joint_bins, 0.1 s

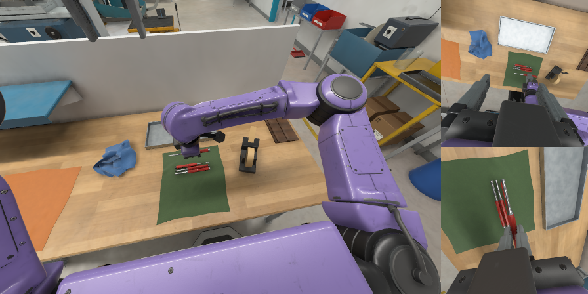R joints 107 17 84 109 -58 -102 34, 422 30 136, 26 -1 -97, 97 0 26, 12. L joints 144 -1 31 32 44 -151 81, 544 145 457, 0 0 -100, 0 -100 0, 94. Torso joints 711. Base. Head -10 55. Camera 121 -11 576, 56 -10 -82, -17 -98 0

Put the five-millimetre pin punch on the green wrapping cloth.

121 127 123 128 117 133 129 0 128 128 128 128 128 128 128 255 128 128 128 128 128 128
